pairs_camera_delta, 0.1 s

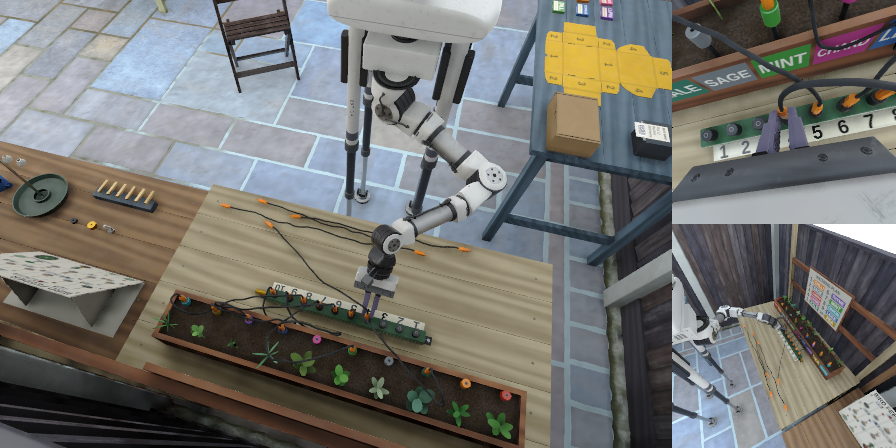R 92 246 1087, -19 92 34, -95 -26 17, 12. Base. Camera 1151, -2 -50 -86

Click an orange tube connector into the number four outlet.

position x=+0 y=+3 z=+5 rotation rx=-0.2 ry=-0.3 rz=+0.2 grip=-11 | base forward=+0 left=+0 turn_left=+0.0
